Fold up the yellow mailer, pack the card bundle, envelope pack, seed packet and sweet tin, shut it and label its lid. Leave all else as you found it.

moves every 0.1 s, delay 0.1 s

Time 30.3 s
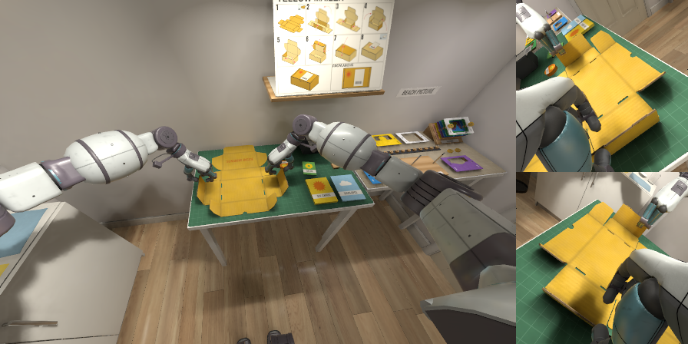C548 R528659391508600503403508478021t524528635i525584635m508554593e618600315 L433661378493600500400493495017t524468633i525416635m508446593e360576288 E491549

R514498505498500507500t500503500 L485494502500499493500e492501490
R505481506499501506500t500504499e506494499 L494482505500498494500e495497495
R494480511498504505500t500504499e498494505 L503480513500496495500e501497503
R483489524499509505500t500503498 L511489528501491496500e511501513
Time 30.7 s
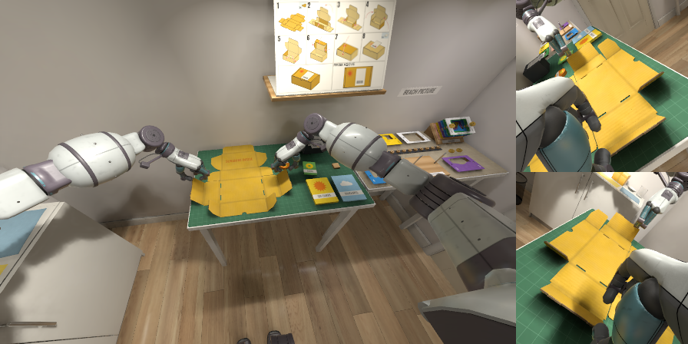C549 R532655392498600500402498479018t524531635i525584635m508554593e622600311 L429656378503600500400503493016t524467633i525416635m508446593e357576282 E491549

R476507530499511504500 L515507535500489497500
R475518528499510503500 L517519533500490497500
R476524518500507503500 L517525524501493497500
R479530505501504503500 L518531511501497497500
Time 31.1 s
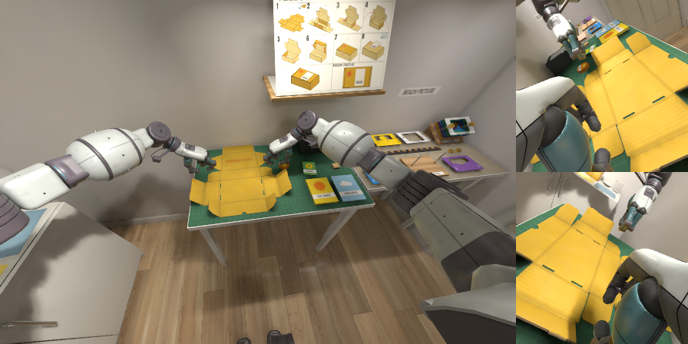C549 R523658403492600498401492493016t524533633i525584635m508554593e613602316 L435659391508600501402508480016t524467633i525416635m508446593e363579288 E491549

R484528498 L516527503502499498500e512516505
R492516497501500501500 L509516500
hold
hold
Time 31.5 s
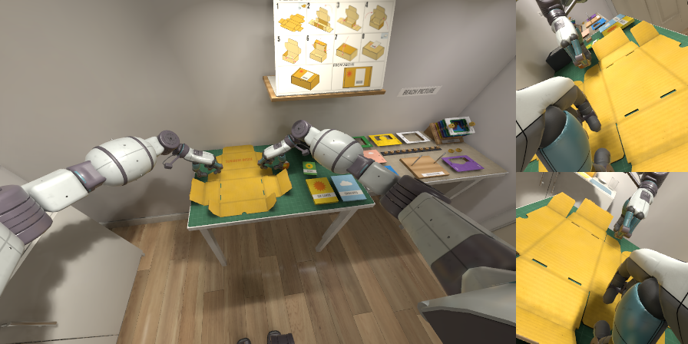C549 R517667404489599499401489495016t524533633i525584635m508554593e608607316 L440667394510599502403510478016t524467633i525416635m508446593e368585292 E491549

hold
hold
hold
R501500500 L500500499
L500499499
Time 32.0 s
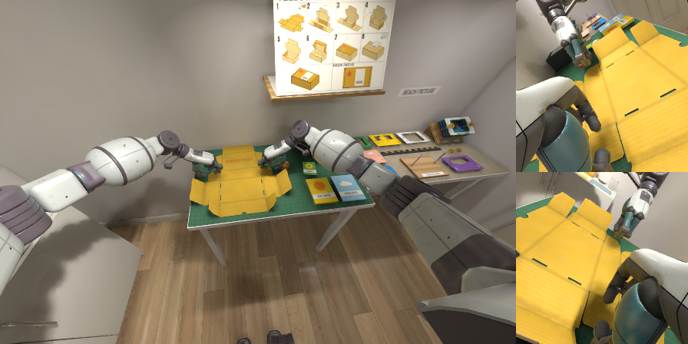C549 R517667404489599500401489495016t524533633i525584635m508554593e608607316 L440668394510599503403510478016t524467633i525416635m508446593e368585291 E491549

hold
hold
hold
R497512500 L498513500
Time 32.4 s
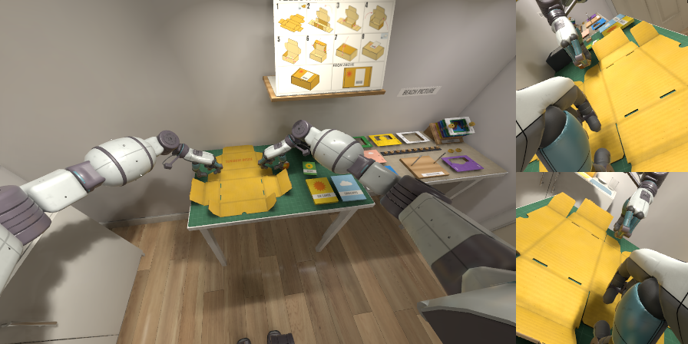C549 R517667404489599500401489495016t524533633i525584635m508554593e608607316 L440667394510599503403510478016t524467633i525416635m508446593e368585291 E491549

R495522500 L496523500
R495522500 L497523499
R497511501 L499511501
R497504501 L503505501500500500500
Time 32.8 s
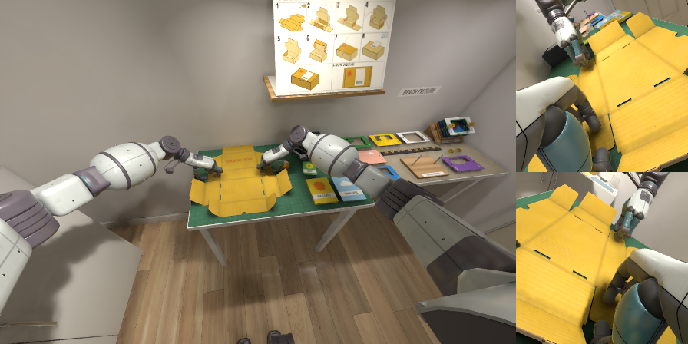C549 R516673404489599500401489495015t524533633i526583635m508554593e605610316 L439674394510599503403510478015t525466633i526416635m508446593e370589291 E491549

R495504499 L506504500
R493504499 L508504501t500501501
R491502499t501501501 L509503501
R491497499 L509497501e500496502
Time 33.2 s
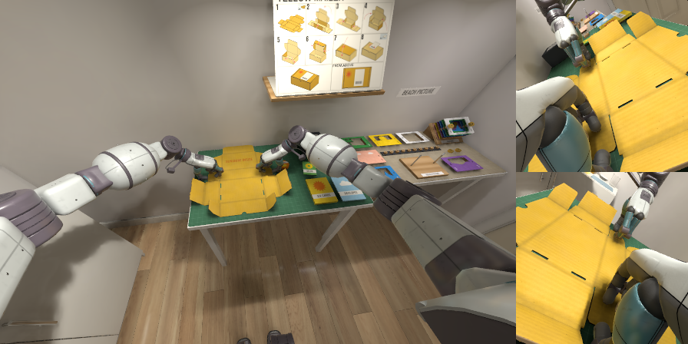C548 R514673404490599500401490495018t523530634i525583635m508554593e604610317 L440674394509600502403510478018t524469634i525416635m508446593e371589293 E491549

R492491499 L509491501
R491485499500500499500t501505498e502492505 L510486502500500501500t501496498
R489480499500500497500t501507497e501488508 L511481502499500503500
R486480497500499494500t501508495 L514480501499500506500t500493495
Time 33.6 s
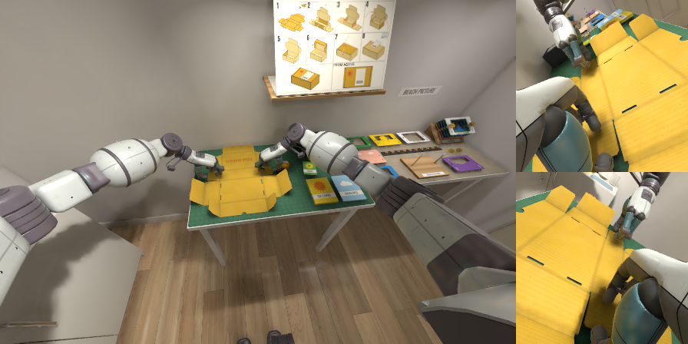C549 R513668404493600500400493496022t524527636i525584635m508554593e605607318 L442669394507600502403507477021t525473636i525416635m508446593e370585293 E491549

R484485497500499492500t500510495 L517484501498500508500t499492495
R482489497500500491500t501511495 L518490502498501508500t500491495
R482493498500500491500t501510496 L519493503497501508500
R482496498500500492500t502510496 L519496503498500508500t501492498
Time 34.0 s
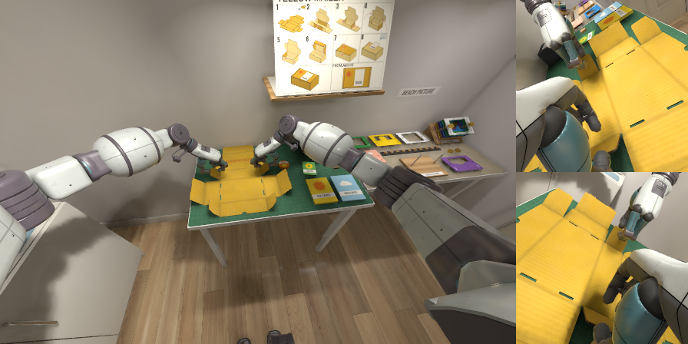C548 R509662404504600500400504495018t523531632i525584635m508554593e603603323 L446663395496600500403496478018t523469632i525416635m508446593e371579298 E491549

R482498498500500493500 L519498503498500507500e513487516
R482500498500500494500 L519500503498500506500
R482500498500499495500t501502501 L518502503499501505500t501497502
R483501498t501499503 L517503502499501503500t501500503
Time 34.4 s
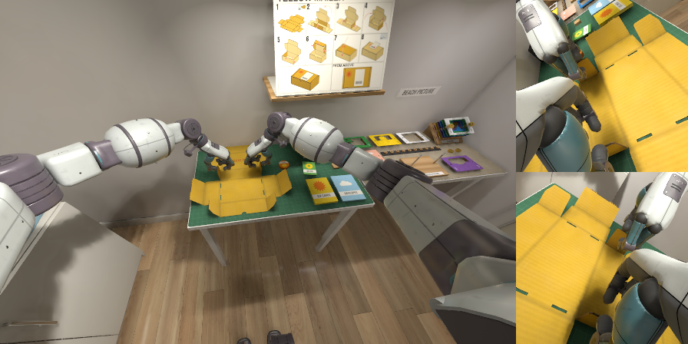C548 R502661402514599501401514495009t525540628i525584635m508554593e597600327 L453661396486599497404486478011t524462629i525416635m508446593e376574304 E491549

R484501498500500499500t501497504 L514504502t501502504
R490501499t500495505 L509504502t501504504
R496502499t500494505 Lt500506504
Rt500493505i500502500 L501503500t500507505
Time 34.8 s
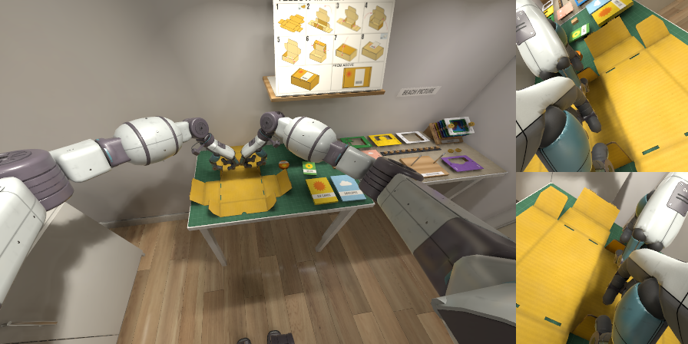C549 R497660402515599501401515495009t525538631i526582635m508554593e593600329 L458661397485599497404484478009t525461630i526418635m508446593e380574307 E491549

Rt500493504 Lt500508505
Rt500493504i500503500 Lt501508505i500497501
R504504501500500501500t500494503 L496505500500499499500t501508505
R513504502500500503500t500494503i499504500 L487505498500499498500t501508504
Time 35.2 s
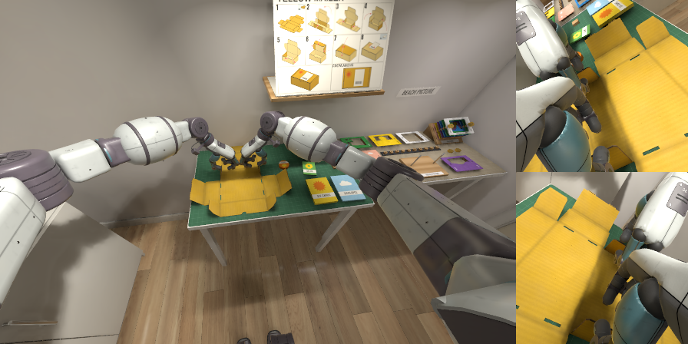C548 R497660402514599501401514495014t524534633i526583635m508554593e593600329 L457660397486599497404486478013t524465633i526417636m508446593e379574307 E491549

R521506503499500505500 L478507497501500495500e484505486
R525509504499500507500i500499500 L474510497501500492500t501507504i500500499
R523510504499500508500 L476512497501500492500i500501499
R518508503499499508500t501499502 L482510497501500493500t501502503
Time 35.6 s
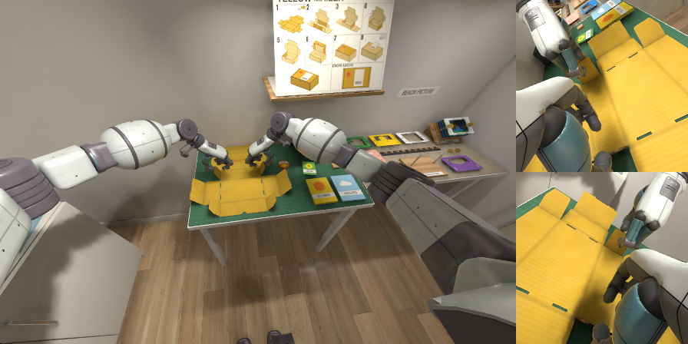C548 R505660403507600501400507495019t523530634i525584635m508554593e599601326 L449661396493600499403493477020t524471635i526416635m508446593e374575303 E491549

R512499502499499507500 L488499498501500494500t502499501
R508485501499500506500t501502500e512496496 L493484499501500494500t502497499
R508476500500500507500t500503498e514493496 L493475498502500492500t500496497
R511478497500500510500t500503498 L491478495502500490500t499496497
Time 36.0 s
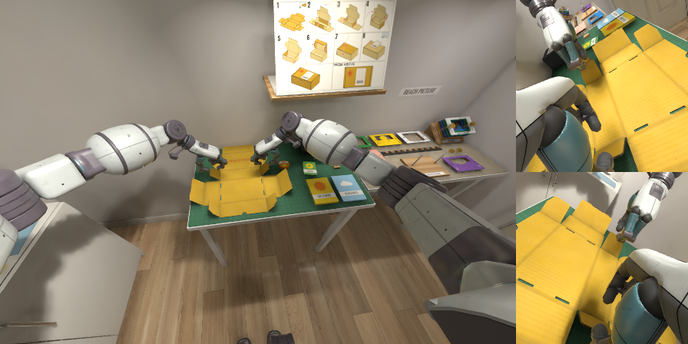C549 R510656403498600500400498495019t524529636i526584635m508554593e605602321 L445657394502600501402502478020t525471636i526416635m508446593e369577295 E491549

R510488496499500509500t500503498 L490488494501500491500
R505495499499500505500 L495496497501500495500
R500501500499500502500 L499500500500500498500
hold
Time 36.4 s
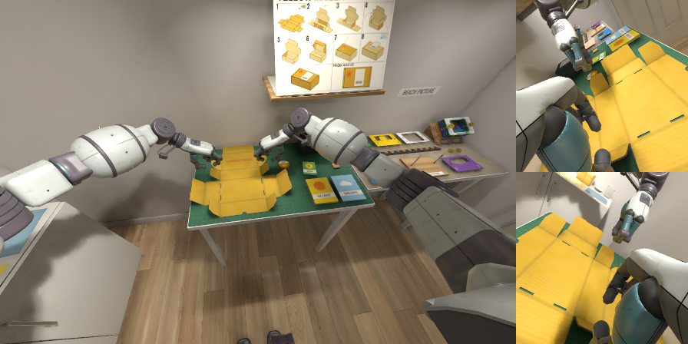C548 R512651402488599500401488495016t525533633i526584635m508554593e610602319 L443652393512599503403512478016t524468633i526416635m508446593e364579291 E491549

hold
hold
hold
L501502499
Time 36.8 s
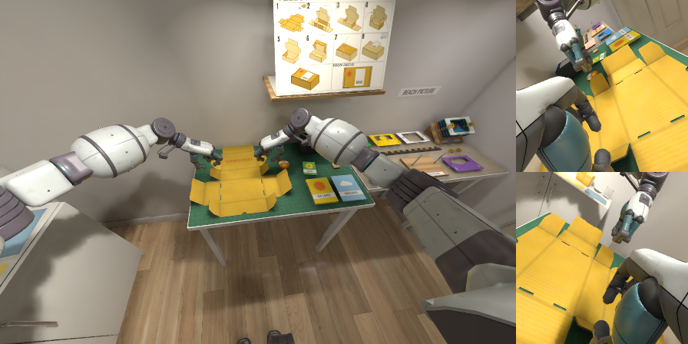C549 R512652402487599500401487495016t525533633i526584635m508554593e610602318 L443652393512599503403512478016t524468633i526416635m508446593e364579291 E491549

R500502499
hold
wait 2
Lt500500501i499499503m500500501
Lt500507510i499489513m499499514
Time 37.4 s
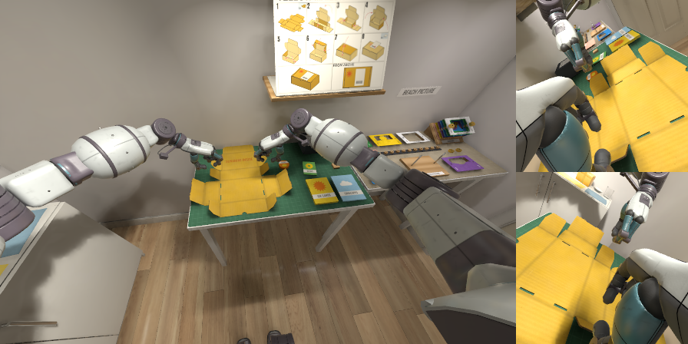C549 R512652402487599500401487495016t525533633i526584635m508554593e610603318 L443652393512599503403512478016t524468633i526416635m508446593e364579290 E491549

Lt500524518i500472519m498486538
Lt501538517i502465515m497451555
Lt498534509i505472506m498435545
Lt498522501m499447520
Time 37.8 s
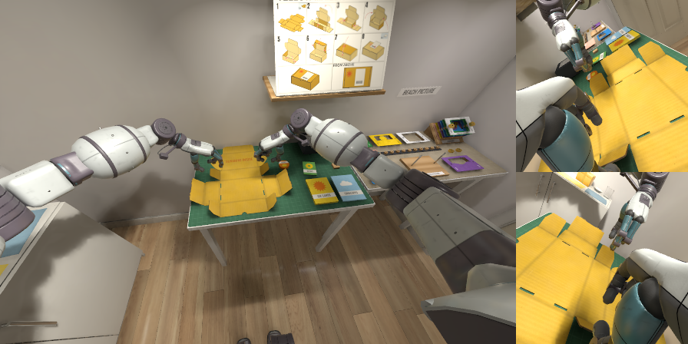C549 R512652402487599500401487495016t525533633i526584635m508554593e610603318 L443653393512599503403512478061t524491652i525387655m506431634e365579290 E491549

Lt497509498i503492498m500473502
Lt499504498m500485499
Lt499502499
Ri500501501
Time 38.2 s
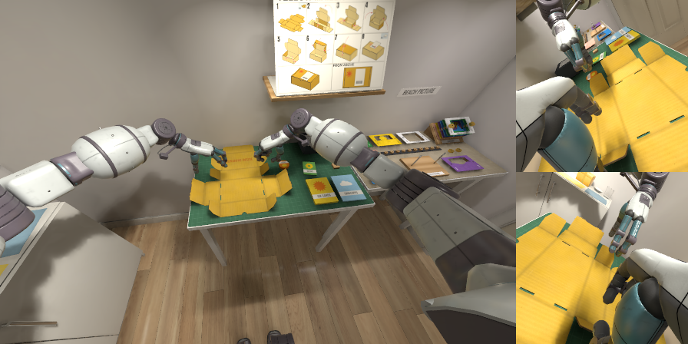C549 R512652402487599500401487495016t525533633i526584635m508554593e610603318 L443653393512599503403512478118t522512652i530372654m505375654e365579290 E491549

Rt500495507i499508510m500501509
Rt500479518i500524519m498513536
Rt501464519i501538516m497546556
Rt498464511i504534507m498571548
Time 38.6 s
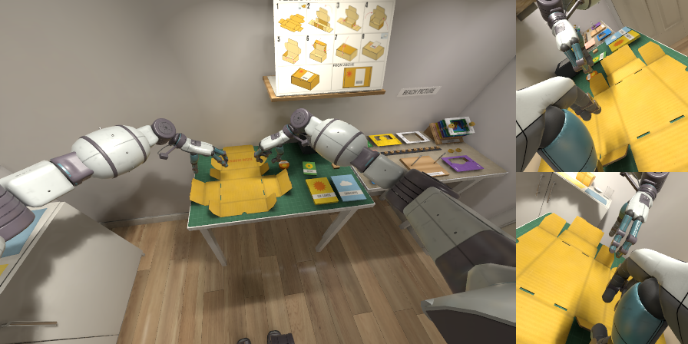C549 R512652402487599500401487495029t525526642i524595647m508555607e610603318 L443653393512599503403512478119t521514652i530370653m505370654e365579290 E491549

Rt498474501i505517500m499562523
Rt497488498i504507499m500528503
Rm500511499
Rt499498499
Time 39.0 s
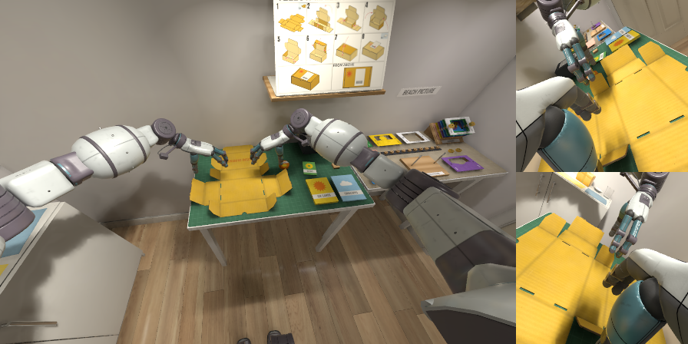C549 R512652402487599500401487495118t523488653i529628654m505626655e610603318 L443653393512599503403512478119t521514652i530370653m505370654e365579290 E491549

Rt499504501i500497501m500499500 Lt500495501i500501500m501501500
R500500501498499500500t500507501i500494501m500492500 L499501500498500499500t500490502i500504501m501505500
R501501502495498500500t500510501i500491501m500489500 L498501501496501498500t500487501i500507501m500508500
R501501503494498500500t500511500i500490500m500489500 L497502502494502498500t500488501i500509501m500510500
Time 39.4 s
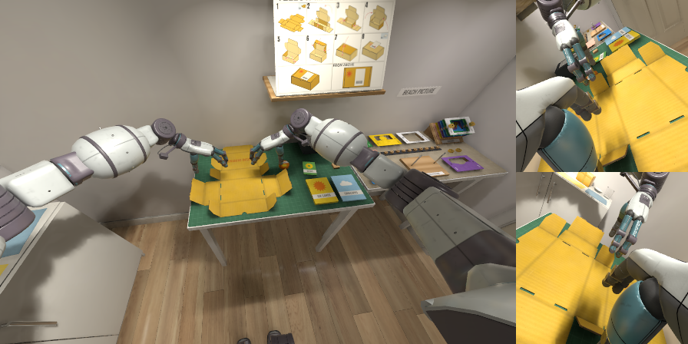C549 R512652402487599499401487494115t521490653i530626655m506625654e609603319 L443653393512599502403513478117t521509653i530372654m506372654e365579291 E491549

R501502502493498501500t500511500i500490500m500489500 L497502503494503498500t500489500i500510500m500510500
R502502502493498501500t500511500i500490500m500489500 L497502502494503498500t500489500i500510500m500511500e510499510
R502501502493498500500t500511500i500490500m500489500 L498502501494502498500t500489500i500510500m500511500
R501500502494498500500t500511500i500490500m500490500 L497501502493502498500t500489500i500510500m500511500
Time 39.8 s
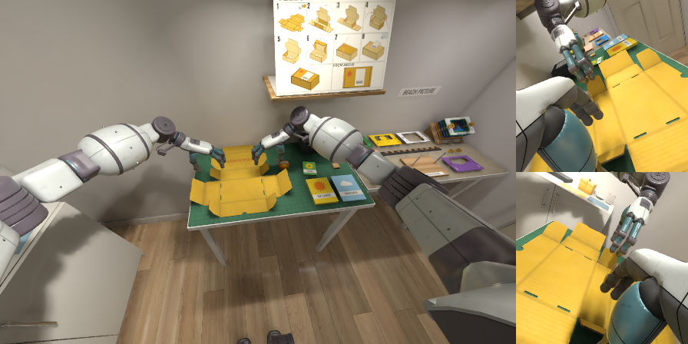C549 R513653403486598487401485492084t522506653i530611655m506609654e603602322 L442653393516598492403514481085t521492653i529386655m506387654e370580295 E491549

R501501502493497500500t500511500i500490500m500490500 L497502501493502498500t500489500i500511500m500511500
R501502502493497500500t500510500i500489500m500489500 L498502502494502498500t500490500i500511500m500511500
R501501503493498500500t500509500i500489500m500489500 L498502502494502498500t500492500i500511500m500511500
R502501503494498500500t500509500i500489500m500490500 L498502502494503498500t500492500i500511500m500511500
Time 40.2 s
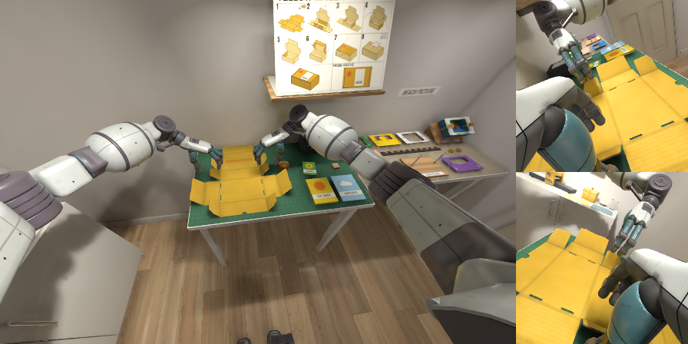C549 R513653403486597479402484490061t522518653i530599655m506598654e599601325 L441654393519597483403516482062t521481653i529398655m506399654e373581298 E491549

R501501502494497501500t500508500i500495500m500495500 L498502501494503498500t500493500i500511500m500510500
R502501502493497501500t500502500i500495500m500496500 L498501502494502498500t500498500i500503500m500501500
R501502502493498500500t500502500 L497502502493502498500t500502500i500501500m499500500
R501501503494498500500t500502499i500496499 L497502502493502498500t500500499i500502500m500502500
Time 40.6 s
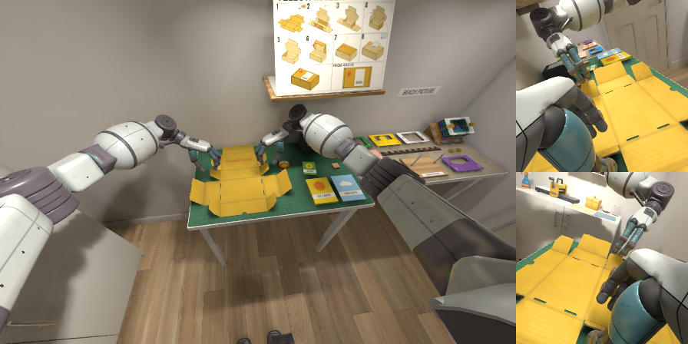C549 R514653404486594469403481488042t522527653i530590655m506588654e593600328 L440654394522594474403518484042t521473653i529411655m506410654e379583303 E491549

R501501502494498500500t500499500i500499500 L498502502494502498500t500495499i500505499m500502500
R501501502493497500500t500499500 L498502501494503498500t501484497i500511498m500505499
R501501502493497500500t500505499i500496499m500498499 L498502501494503498500t500500501i500501500m500501500
R500500502495498500500t500502500i500501500m500501500 L499501501495502498500t500504501i500497501
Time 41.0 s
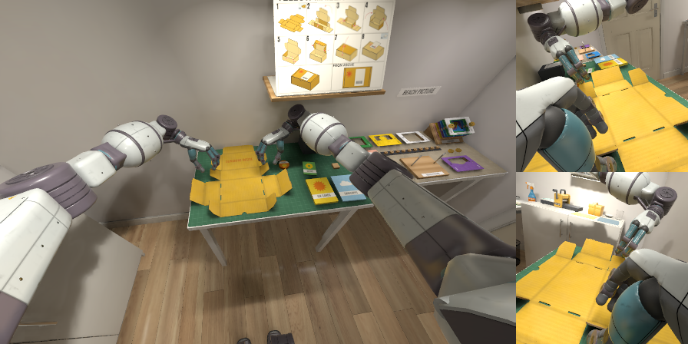C549 R515654404486590460403480487040t522527653i530587655m506587654e585598332 L439655394524590465403520486034t522468652i529416654m506412654e387584308 E491549

Ri500501500m500501500 Lt499507502m500500501
Lt500502500
R501500499
L500500500
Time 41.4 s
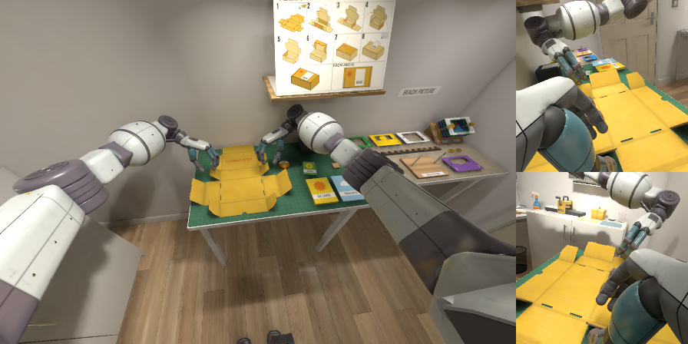C549 R515653404487589455403479486038t522529653i530587655m506587654e581597333 L439655394525588460403521486038t521471653i529413655m506413655e391585310 E491549

hold
R500500501
R500500501
R500500501
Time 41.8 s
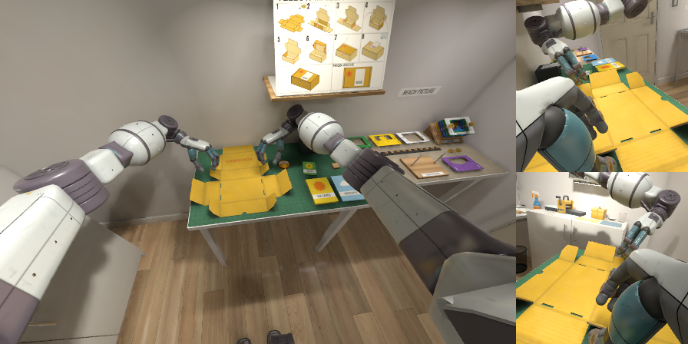C549 R515654404487589455403479486038t522529653i530587655m506587654e581597333 L439655394525588460403521486038t521471653i529413655m506413655e391585310 E491549

hold
hold
R495509499500500501500 L505510501501500499500
R491519499500500503500 L509519501501500497500
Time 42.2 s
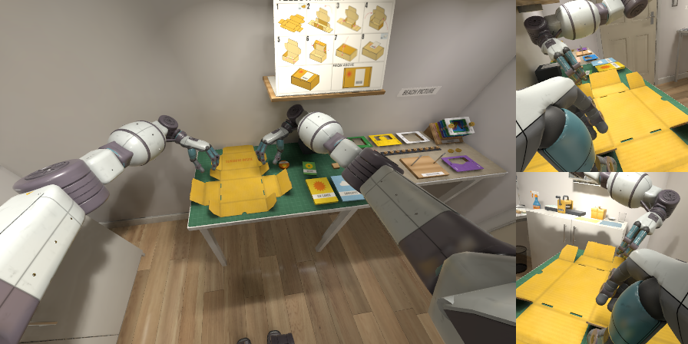C549 R515654405487589456403479486038t522529653i530587655m506587654e580597334 L439655394525589461403521486038t521471653i529413655m506413655e392585310 E491549

R489525498499500504500 L512525501500500497500
R489522500499500503500t500501500i500498500m500499500 L510520503500500497500t500499500i500503500m500502500
R491513500500500500500t500504500i500495500m500495500 L510511502500500500500t500495500i500506500m500506500e511502505
R493504499501500498500 L508504501500500503500
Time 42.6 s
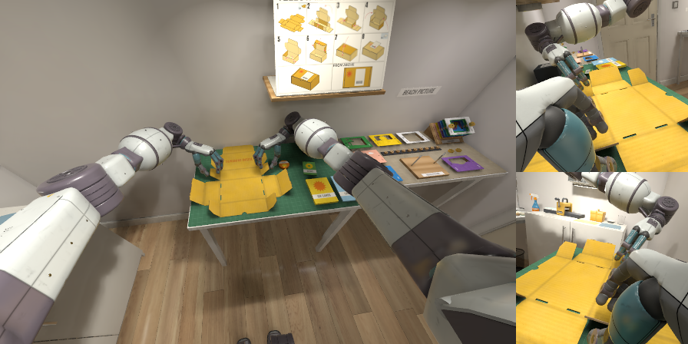C549 R511662404483587454404474486038t522529653i530587655m506587654e574600333 L443663395529588461404525486037t521471653i529413655m506413655e398590312 E491549

R494498498502500496500t500504500i500495500m500495500 L506498501500500504500t500496500i500506500m500506500
R494498498501500496500t500503500i500495500m500495500 L507498500500500504500t500497500i500506500m500506500
R495500499500500496500t500503500i500495500m500495500e502496502 L507499500500500504500t500497500i500506500m500506500
R494499500501500496500t500503500i500495500m500495500e502495502 L506499502500500504500t500496500i500506500m500506500
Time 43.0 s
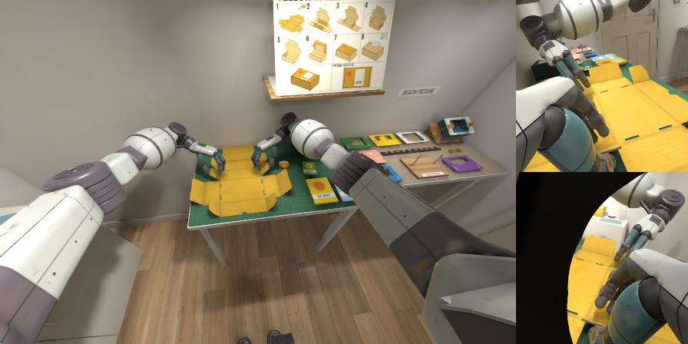C548 R508663404488589455403479486026t522534653i530579655m506580654e574600334 L446664395524589461403520486023t522466653i529422655m506422655e398588313 E491549

R494499500501500495500t500504500i500495500m500495500e501497501 L506499501499500504500t500496500i500506500m500506500
R495500499501500495500t499504500i500495500m500495500 L506498501499500505500t500496500i500506500m500506500
R496500499501500495500t499504500i500495500m500495500 L505500500499500506500t500496500i500507499m500506499
R495499500501500494500t499500500i500495500m500495500 L505500501500500506500t500495500i500507499m500506499
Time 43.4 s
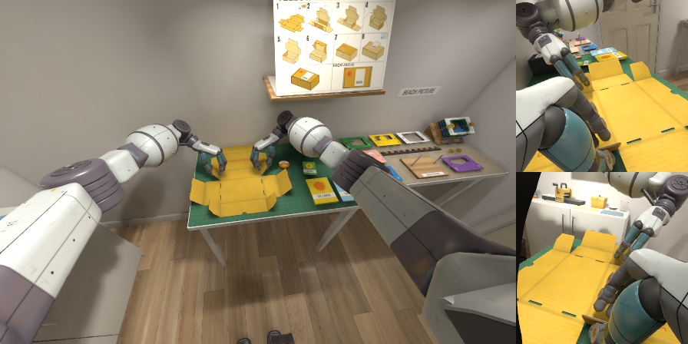C549 R506663403493590456402486486017t522537653i530574655m506574654e574599334 L448664395519590460402514486013t522462653i529429655m506429655e399587313 E491549

R495499500501500494500t500499500i500494500m500495500 L505500501500500506500t500498499i500502499m500501499
R494500499501500494500i500494500m500495500 L505500501499500506500t500490497i500505498m500502499
R495500499501500494500i500495500m500495500 L505500501499500506500t502481493i500511495m500504497
R496500499502500495500t501505499i500498499m500500499 L505499500501500505500t503475490i500515493m501507496
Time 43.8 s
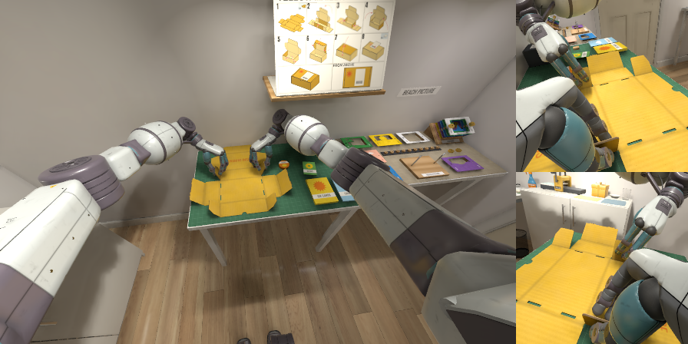C549 R504663403501590457401495486011t521536653i530567655m506568654e573597335 L450664396510590459401505486003t522458652i529435654m506433654e399585315 E491549

R498499496508500498500t501514496i500494496m500499498 L503498497507500504500
R500496493515500501500t502524493i499488494m500496497 L501496493514500503500t502478492i499516493m501507497e459489481
R502495490518500503500t503526490i499486493m501493496 L501494489518500502500
R501494489518500504500t503522492i499486494 L502493488519500502500
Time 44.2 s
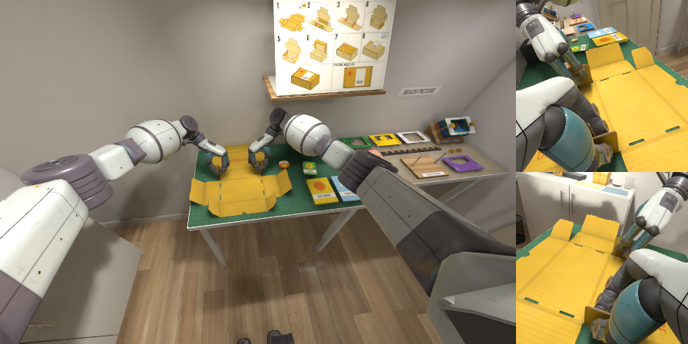C549 R504663402505595468401501485000t522544651i529563653m506565653e581599332 L451664395504594467401499486000t523453651i531436653m507435653e391582311 E491549

R501497489518500504500t503522492i500484493m501494498e542506481 L502496489519500502500
R502498490518500504500i501483493m500494498 L501498490518500502500
R502498491518500503500t503523492m500494498 L501498490518500501500
R502499490518500503500t502524491m500494497 L501499489519500501500
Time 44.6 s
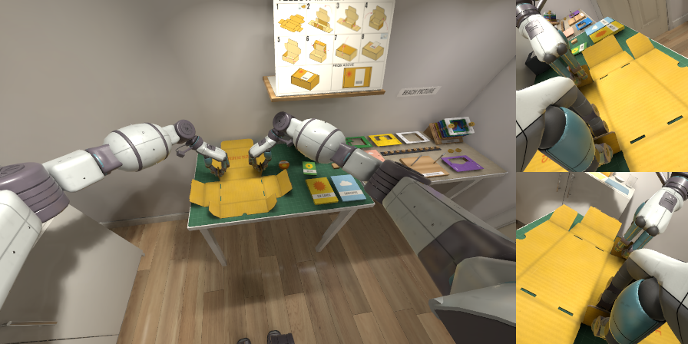C549 R504661399501600494401500486000t522545652i531562653m507564653e599601325 L452662392500600494401499486000t523454652i530436653m507435653e375579301 E491549

R502500489518500504500 L501498489519500502500e474493476
R502501489518499504500 L502499489519500502500e477492479
R502502489518499503500 L502500490519501502500
R502504489518499502500t499527489m500497498 L502503489518501502500
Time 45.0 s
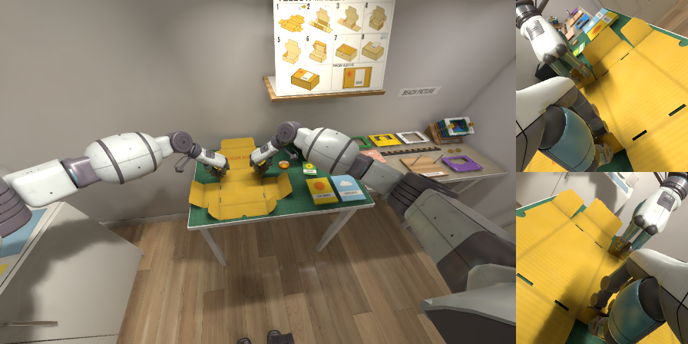C549 R504660396497598520401499486000t525543653i537560653m506561652e612604316 L452661389497598520401500485000t522454652i530437653m507435653e364576291 E491549

R502503490519499503500 L501501490518500502500
R502505490519499503500 L501502490519500502500
R502507490518500503500 L502503489519500502500
R502509491518500502500 L502505490518501502500
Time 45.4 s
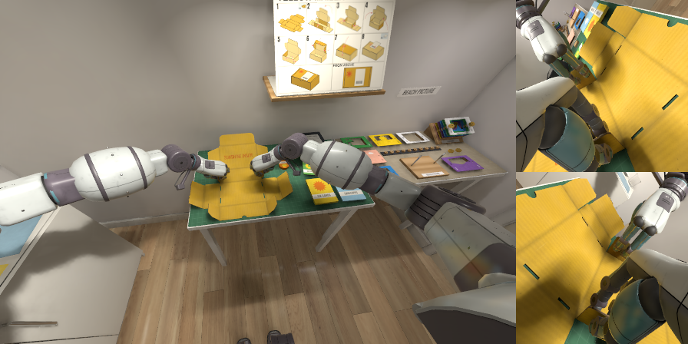C549 R505660393493589545401499486000t525543653i537559653m506561651e622607307 L453662385493589545401500485000t522454652i530437653m507436653e357576283 E491549

R502511492519499502500 L502506491518501503500
R502512492519499502500t501528489i492486492m500498499 L502508492519500503500
R502514493519500502500 L501509492519500502500e499543464
R502515494519500502500t501527490i493489495m500497499 L500510493519500503500e502542464
